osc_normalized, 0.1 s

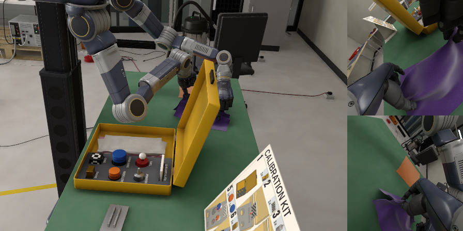R 394 103 113, 26 3 -97, -4 100 2, 0, tips 15 39 123, 17 52 125, 7 45 63, -10 43 56, -22 41 51. L 542 96 42, 3 -2 -100, -4 100 -2, 57, tips 15 2 124, 15 -95 126, 7 -43 74, -10 -40 66, -21 -39 59. Base. Camera 427 -1230 771, -5 86 -50, 99 9 6

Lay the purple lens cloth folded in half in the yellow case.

[0.000, 0.000, 0.000, 0.000, 0.000, 0.000, 1.00, 0.000, 0.000, 0.000, 0.000, 0.000, 0.000, 0.000, 0.000, 0.000, 0.000, 0.000, 0.000, 0.000, 0.000, 0.000, -0.008, 0.000, -0.032, 0.000, 0.000, 0.000, -0.18, 0.000, 0.000, 0.000, 0.000, 0.000, 0.000, 0.000, 0.000, 0.000, 0.000, 0.000, 0.000, 0.000, 0.000, 0.000, 0.000, 0.000, 0.000]
